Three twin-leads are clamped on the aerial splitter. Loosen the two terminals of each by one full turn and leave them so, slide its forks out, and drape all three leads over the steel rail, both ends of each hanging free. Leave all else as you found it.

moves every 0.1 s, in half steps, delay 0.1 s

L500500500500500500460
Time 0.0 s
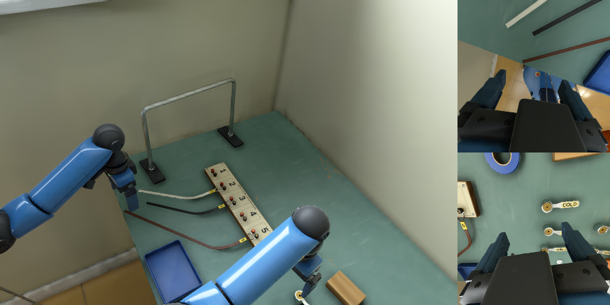C544 R546698343500600500565500424094e484649294 L432698400500600500565500424094e377664347

R503490497503502497500 L513500497501510498460
R508474491505502494500 L532500493503526497460
R517452483507504488500 L551502488501544498500
R526428475512508482500 L567502485499558502460
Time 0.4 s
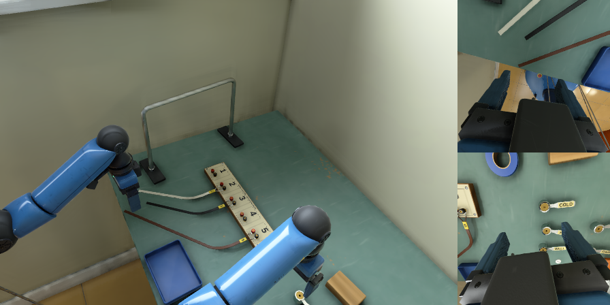C544 R547695342502600501564500423094e484650293 L435698400501600501558500418080e378664348

R530416470515510479500 L576502483499564502470
R530416470516508477500 L578502481500566500500
R525428476512508482500 L576502483501566498500
R517450483509506489500 L578502484501566498500
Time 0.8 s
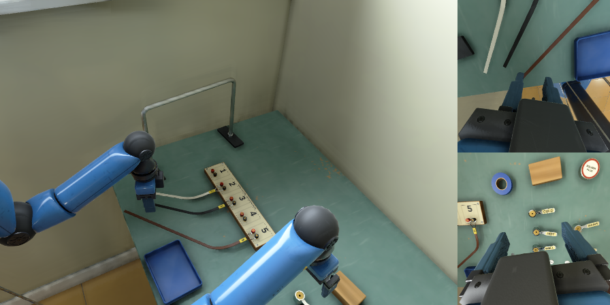C544 R554676336521597513559498419094e482653288 L454699395500600501507501400035e387663353

R510472490505502494500 L578504484501566498500
R503490497503500497500 L578504484501566498500
L576502483500566500500
L576502483500566500500
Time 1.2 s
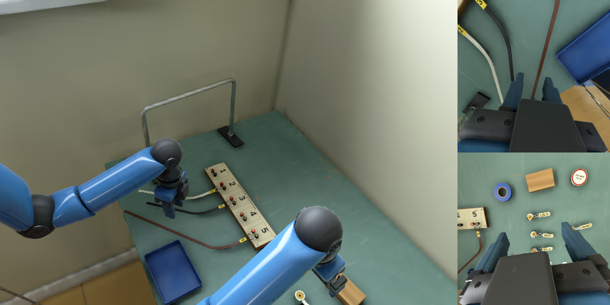C544 R556671334525596516557499418094e482653287 L471700391501600501457501410035e399660357

L576502483501566498500
L578502484500566497500
L576502483501566498500
L578502481501566498500
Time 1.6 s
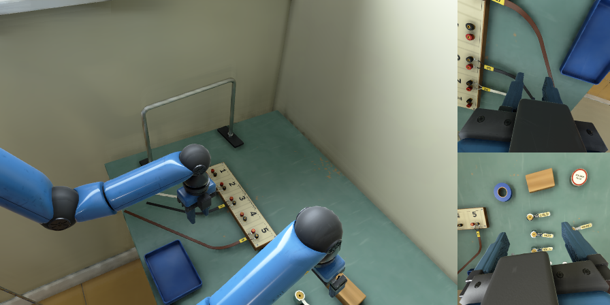C544 R556671334525596516557499418094e482653287 L486700388501600501422501438035e412655359

L579502482501564498500
L578502484501564498500
L576502483501566498500
L576502483501566498500
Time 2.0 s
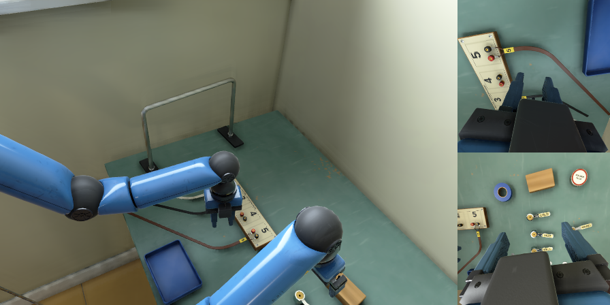C544 R556671334525596516557499418094e482653287 L506701383502600501401502490035e426647360

L575502484501564498500
L572502484501562498500
L564502485501554498500
L550502489501542498500
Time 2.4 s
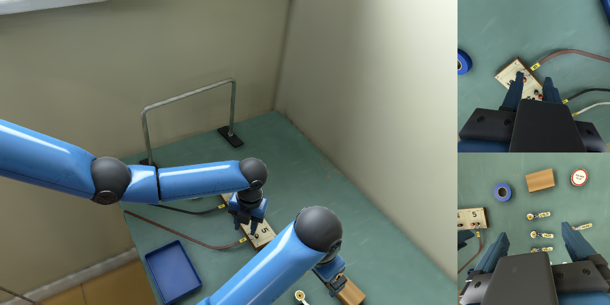C544 R556671334525596516557499418094e482653287 L522702380502600501408502538035e442633361

L536500494501530498500
L518498497500516497500
hold
hold
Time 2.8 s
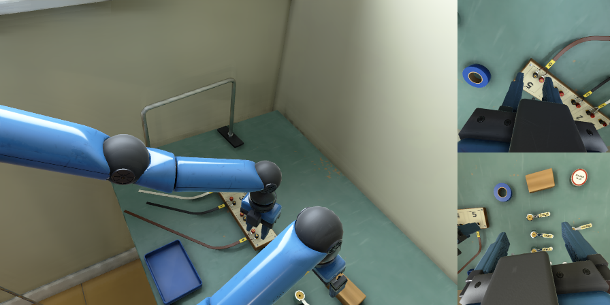C544 R556671334525596516557499418094e482653287 L528703378503600500417502555035e453617362

L500498500
hold
R501500498
R501504498 Le501504498
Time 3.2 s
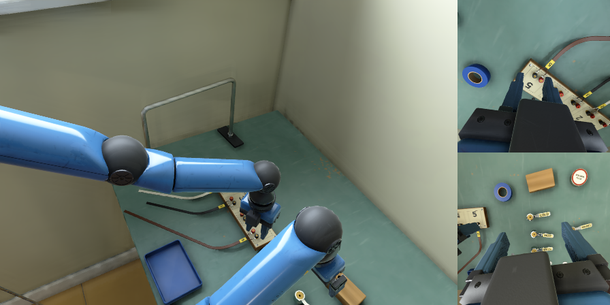C544 R556671334525596516557499418094e482653287 L528702378503600500416503555035e453618362

R500510500e500510500 L500498500e497516497
R499514502e500516500 Le491532498
R499520502e502522501 Le490542497
R500526500e500528500 Le490546497
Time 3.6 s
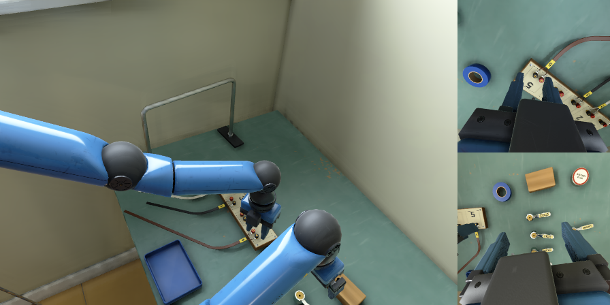C544 R556674334525596516557499418094e482655287 L528702378503600500416503555035e451621362

R498530499e500532500 L500498500e491546498
R498534499e500536500 Le494546498
R500536500e500538500 Le496546499
R500538500e500538500 Le497544497
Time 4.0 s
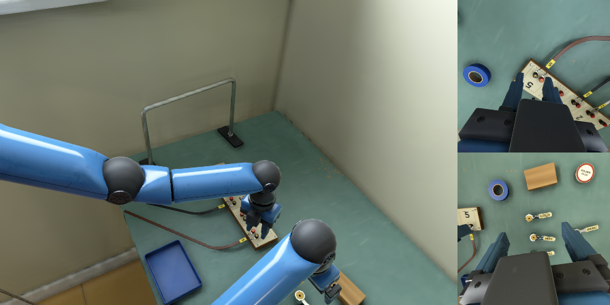C544 R556680334525596516557499418094e482662287 L529702378503600500416503555035e449632361

R500540500e500538500 Le498542499
R500540500e500540500 Le500540500
R500538500e500540500 Le501538498
R498536499e500540500 Le503536500
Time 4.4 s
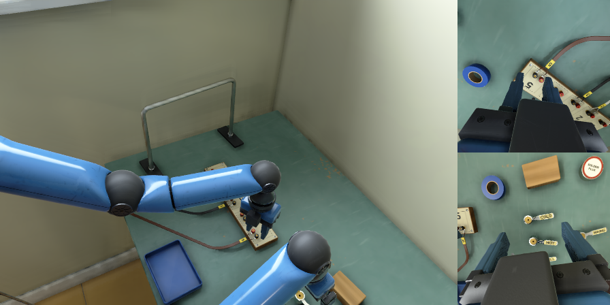C544 R556690334525596516557499418094e482670287 L529702378503600500416503555035e448642361

R498534499e502538501 Le503534500
R500532500e502536501 Le504532501
R500526500e502530501 L500500500e504526501
R500520500e502524501 Le503520500
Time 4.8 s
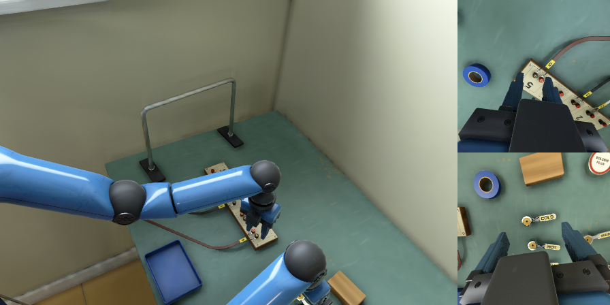C544 R556698334525596516557499418094e482679287 L529702378503600500416503555035e449650361

R500514500e500516500 L498502499
R500510500e500510500
hold
hold
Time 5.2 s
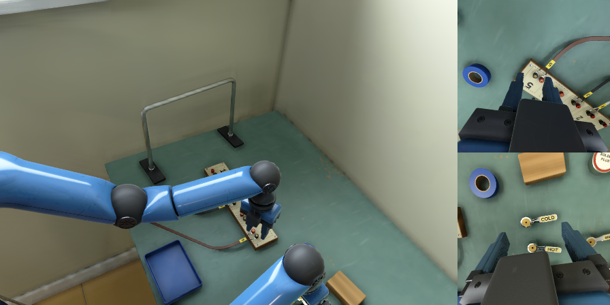C544 R556701334525596516557499418094e482683287 L529702378503600500416503555035e449654361

hold
hold
L497520503500500500484
L498538506
L496546507
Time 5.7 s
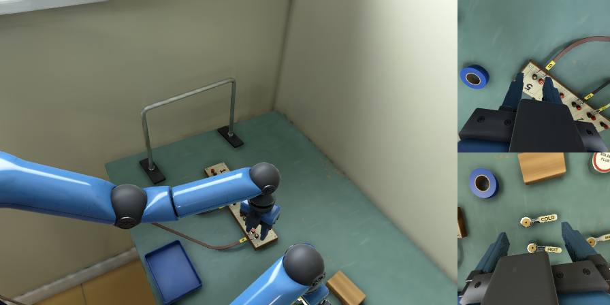C544 R556701334525596516557499418094e482683287 L528704378503600500416503555035e449654361

L496544507
L499536504
R498500499 L500524500
L500512500
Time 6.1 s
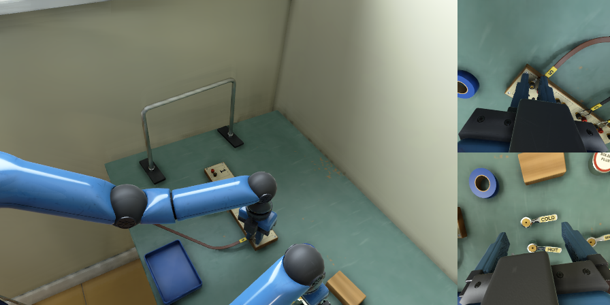C544 R556701334525596516557499418094e482683287 L528714380503600500416503555019e448655362

hold
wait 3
L500498500500500500480
hold
hold
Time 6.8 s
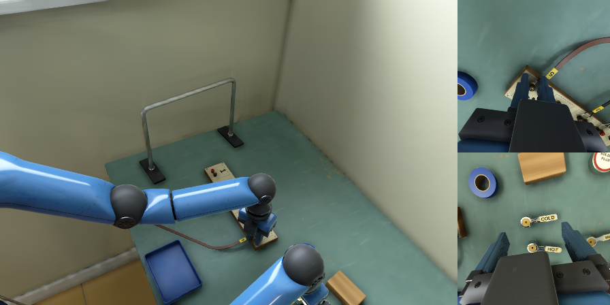C544 R556701334525596516557499418094e482683287 L528715380503600500416503555019e448655362

hold
hold
hold
L501500498500474500500
L507500498497426500500
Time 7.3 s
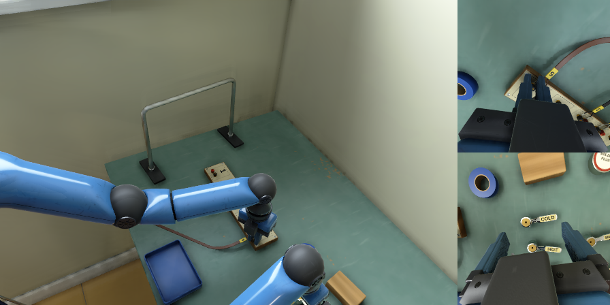C544 R556701334525596516557499418094e482683287 L528715380503600500416503555011e448655362

L510500498497394500500
L511500499497386500500
L512500502496384499500
L510500503497384497500
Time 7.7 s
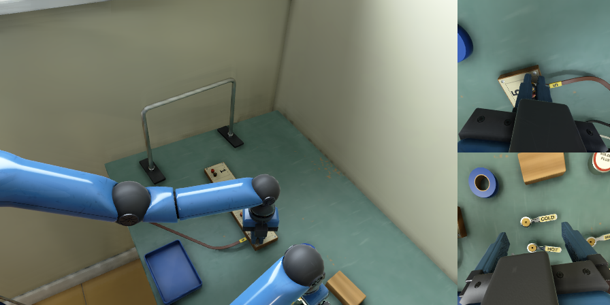C544 R556701334525596516557499418094e482683287 L530715379503600501401503487011e451651362

L509500508497384497500
L508500509496384499500
L505500509496388499500
L502500510497396500500
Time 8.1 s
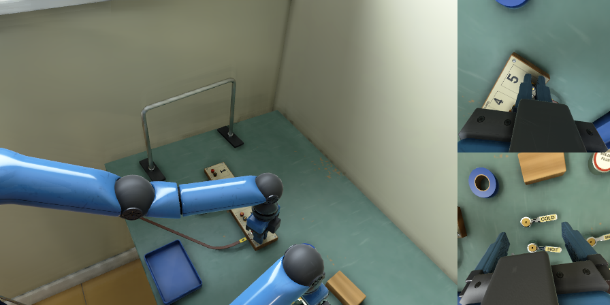C544 R556701334525596516557499418094e482683287 L532715380503600501439503421011e453646363

L501500508497422500510
L499500504498464499509
hold
hold
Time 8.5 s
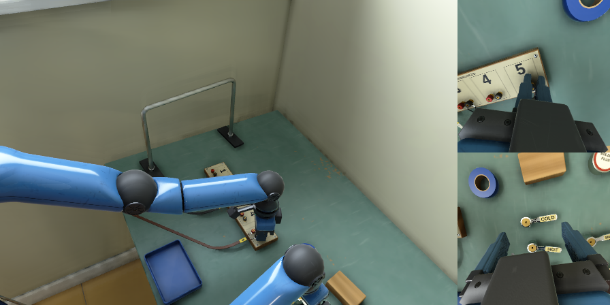C544 R556701334525596516557499418094e482683287 L533715382503600501502501400011e454645364

hold
hold
L500498497502526501500
L499498492503574500500
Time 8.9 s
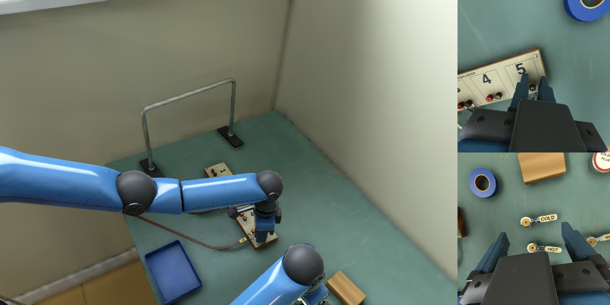C544 R556701334525596516557499418094e482683287 L533715382503600501499501400020e454645364

L497498487503606500500
L493500489503614503500
L492500491504616501500
L491500492503616500500
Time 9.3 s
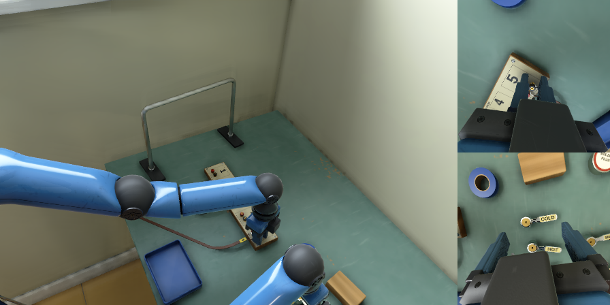C544 R556701334525596516557499418094e482683287 L532715380503600501437502423020e453647363

L488502495504616501500
L488500498504616501500
L488500498503612503500
L490498502502604501500
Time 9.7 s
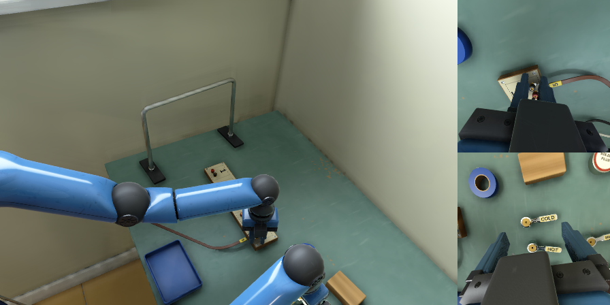C544 R556701334525596516557499418094e482683287 L529715379503600501401503512020e450652362

L492500504502578501480
L494500501500536500500
hold
L500500500
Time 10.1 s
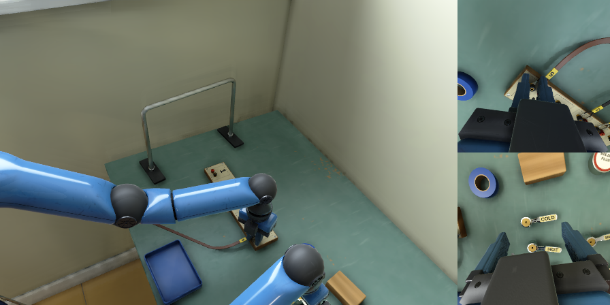C544 R556701334525596516557499418094e482683287 L528715380503600500416502555012e448654362

hold
L500500500501500498500
L503500500500474500500
L507500498498426499500
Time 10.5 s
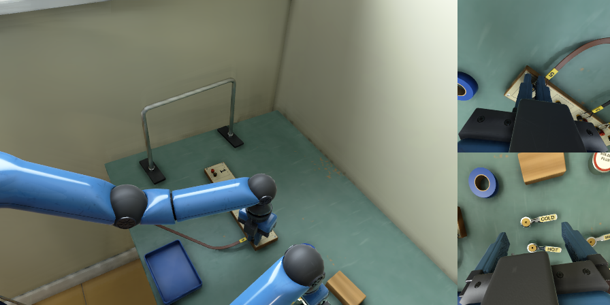C544 R556701334525596516557499418094e482683287 L528715380503600500416502555011e448655362

L511500499497396497500
L513498500496386499500
L512498505496384499500
L511500506497384497500
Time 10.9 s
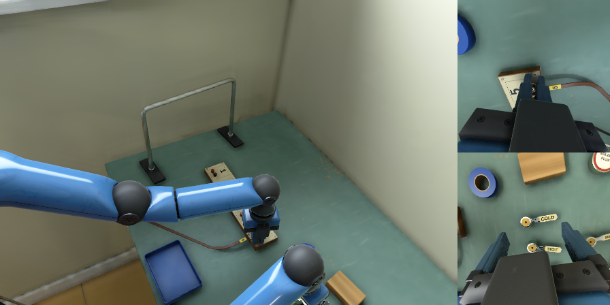C544 R556701334525596516557499418094e482683287 L530715379503600500403503476011e451651362

L509500508498384499500
L507500511497384500500
L504500511496388499500
L501500511496394499500
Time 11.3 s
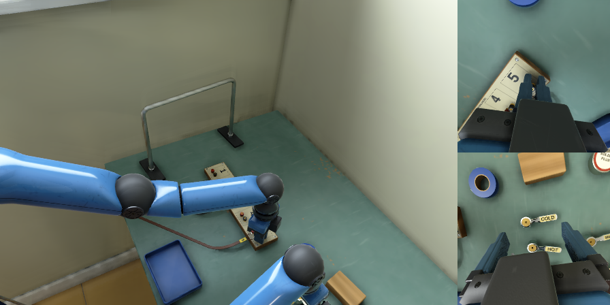C544 R556701334525596516557499418094e482683287 L533715381503600501457502410010e453646363

L499500507497422500510
L497500503500464500500
hold
hold
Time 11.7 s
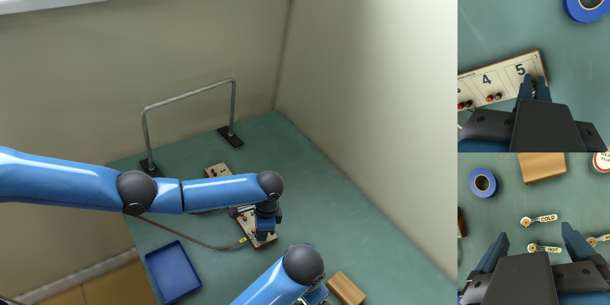C544 R556701334525596516557499418094e482683287 L533715382503600501502501400011e454645364

hold
hold
L500498497500526500500
L498500493502574501500
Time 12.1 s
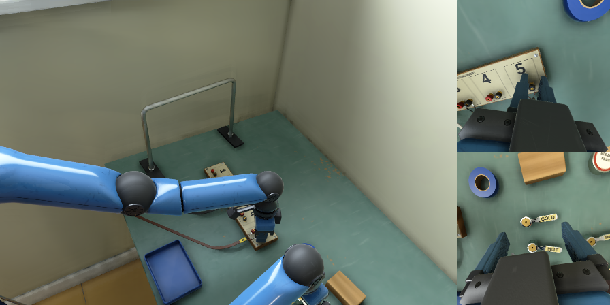C544 R556701334525596516557499418094e482683287 L533715382503600501499501400020e454645363

L496500489504606501500
L495498488504614501500
L492500491503616503500
L491500492502616501500
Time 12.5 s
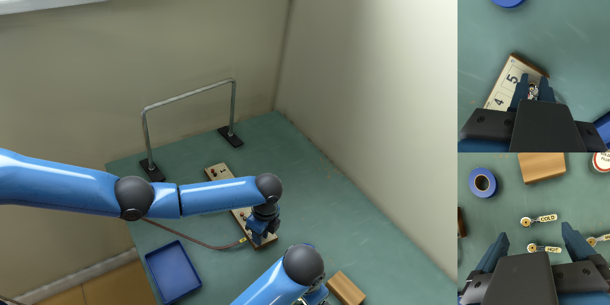C544 R556701334525596516557499418094e482683287 L532715380503600501428503430020e452648362

L488500495503616500500
L488500498503616500500
L487500500504612501500
L490500502504604501500
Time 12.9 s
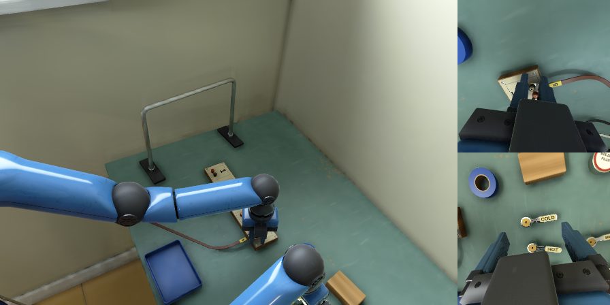C544 R556701334525596516557499418094e482683287 L529715379503600500401503512020e450652362

L493500502502578501479
L496500502500536500500
hold
hold
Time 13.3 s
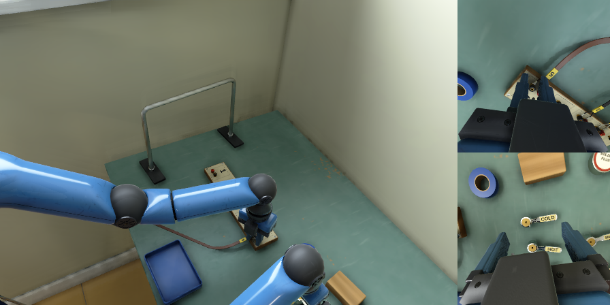C544 R556701334525596516557499418094e482683287 L528715380503600500416502555020e448654362

hold
hold
L503498500500474500500
L507498498498426499500
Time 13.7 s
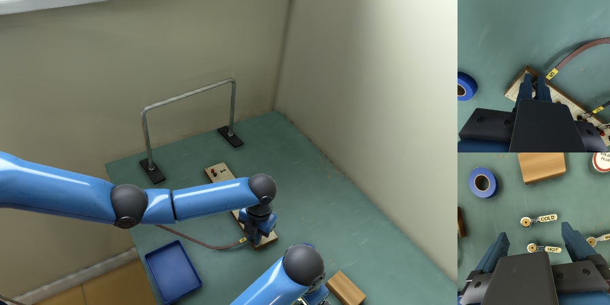C544 R556701334525596516557499418094e482683287 L528715380503600500415502552011e448655362

L510498498497394497500
L511498499496386499500
L512498502496386499500
L511498506497384497500
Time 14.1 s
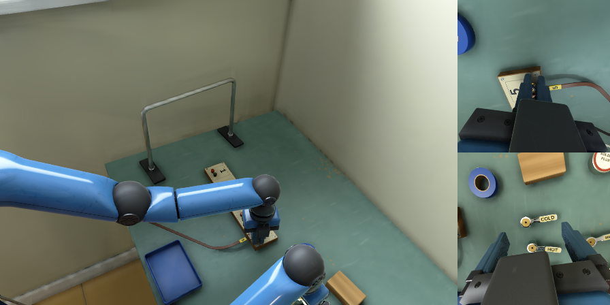C544 R556701334525596516557499418094e482683287 L530715379503600501403503476011e450651362

L509498508497384497500
L506498508496384499500
L504498511497388500500
L501498511497394500500
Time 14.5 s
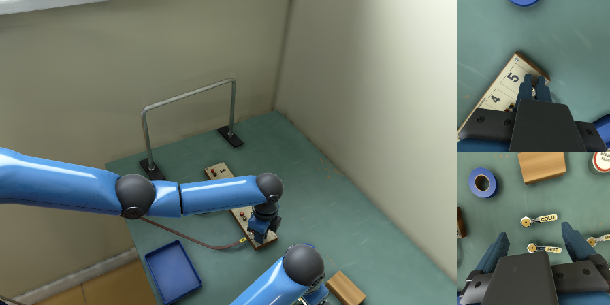C544 R556701334525596516557499418094e482683287 L533715381503600501457502410011e453647363

L499498507498422499510
L497498503498464499500
hold
hold
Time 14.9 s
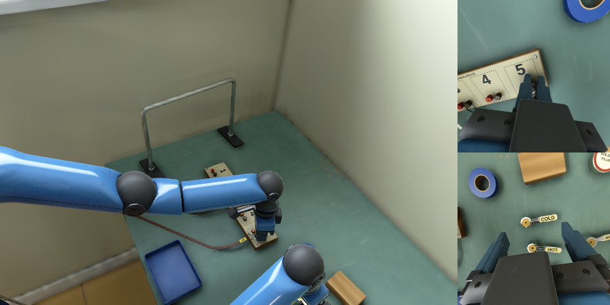C544 R556701334525596516557499418094e482683287 L533715382503600501502501400013e454645364

hold
hold
hold
hold
L499486494500550503500
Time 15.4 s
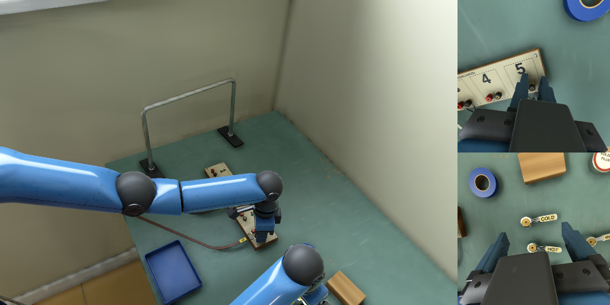C544 R556701334525596516557499418094e482683287 L533715382503600501502501400021e453646364

L496474492501598506500
L490476497501614506500
L481486508500616503500
L478496523500614500500
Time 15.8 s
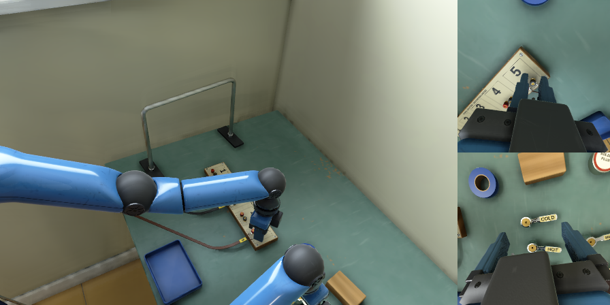C544 R556701334525596516557499418094e482683287 L532711381500600500445500416021e454645363

L481500533500610500500
L489504532500612500500
L497510526500614500500
L505516512500610500500
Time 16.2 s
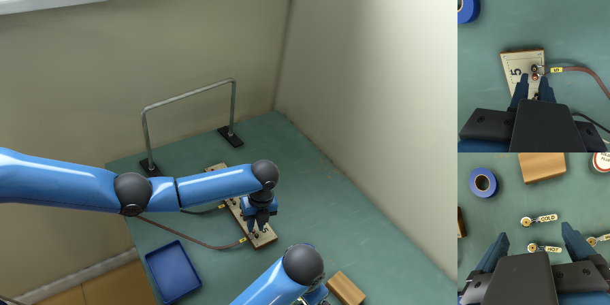C544 R556701334525596516557499418094e482683287 L528711388500600499401500487021e451649366

L508522499500598500479
L505516497501562498500
L501506498501522498500
L500500500
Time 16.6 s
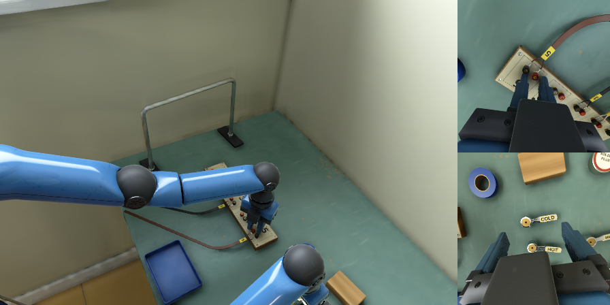C544 R556701334525596516557499418094e482683287 L529715389500600500415500553021e453645367

hold
hold
L500498500500494500500
L496498502500456500500
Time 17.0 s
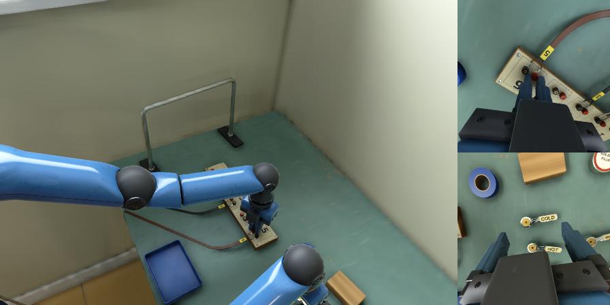C544 R556701334525596516557499418094e482683287 L529715389500600500416500555011e453645367

L492498504500410500500
L490498502500388500500
L490498500500384500500
L490498497500384500500
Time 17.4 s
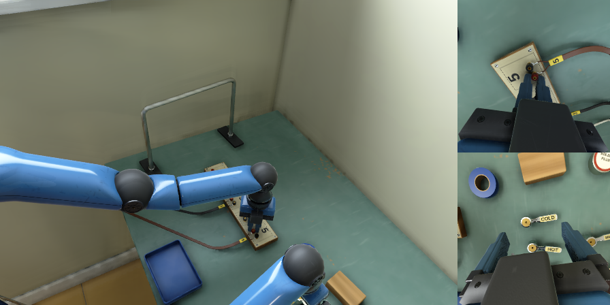C544 R556701334525596516557499418094e482683287 L528715389500600500401500512011e451648367

L489498494500384500500
L491498492500384500500
L492498491500386500500
L496498489500390500500
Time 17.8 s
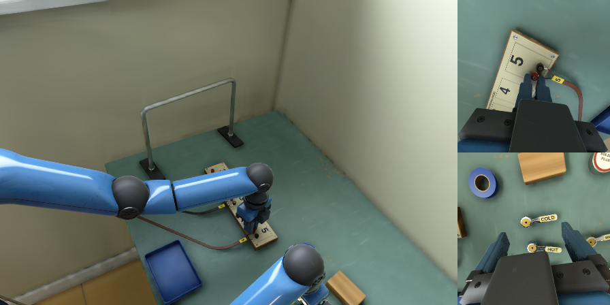C544 R556701334525596516557499418094e482683287 L525715388500600500437500422011e448653366

L498498490500402500510
L499498494500440500509
L500498497500478500500
hold
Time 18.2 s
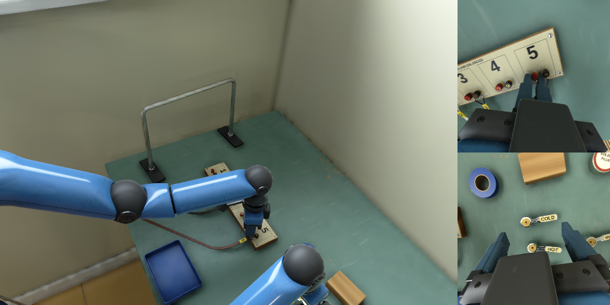C544 R556701334525596516557499418094e482683287 L525715386500600500500500400011e447655365

L500500500500506500500
L499500504500544500500
L501500508500590500500
L504500511500612500500
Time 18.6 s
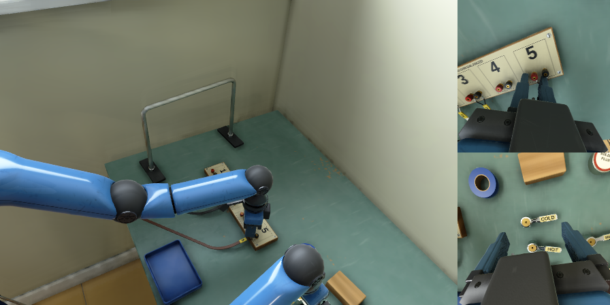C544 R556701334525596516557499418094e482683287 L525715387500600500487500401020e447655365

L507498511500616500500
L506500508500616500500
L509500505500616500500
L510498503500616500500
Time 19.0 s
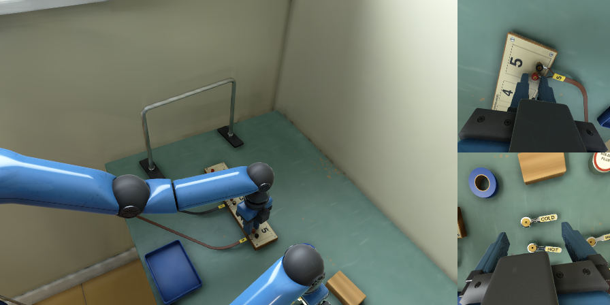C544 R556701334525596516557499418094e482683287 L526715389500600500416500446020e449651367

L512498502500616500500
L511500499500610500500
L510500498501598498480
L505498497501560498500
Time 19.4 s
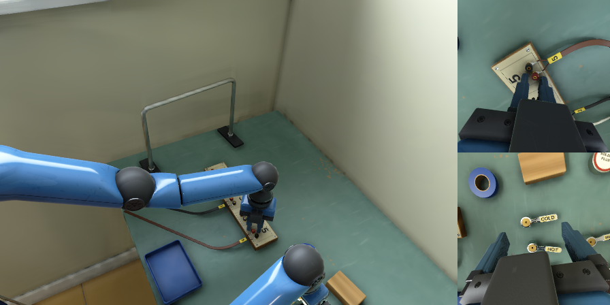C544 R556701334525596516557499418094e482683287 L528715389500600500402500520020e453645367

L501498498500522500500
hold
hold
hold
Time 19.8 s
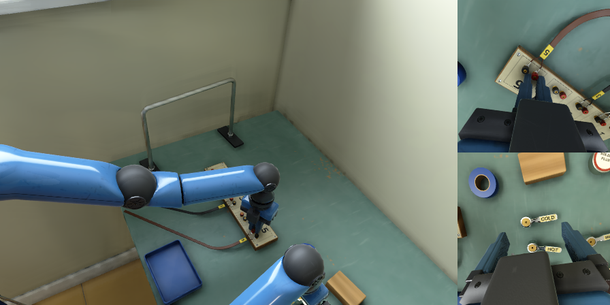C544 R556701334525596516557499418094e482683287 L529715389500600500416500555011e453644367

L500500500500494500500
L496500502500454500500
L492500504500410500500
L489500501500390500500
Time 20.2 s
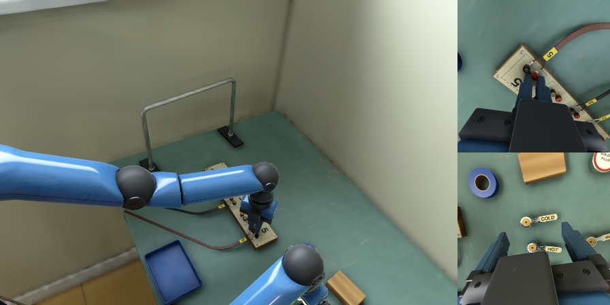C544 R556701334525596516557499418094e482683287 L528715389500600500405500533011e453645367

L488500498500384500500
L490500497500384500500
L489500494500384500500
L492500491500384500500
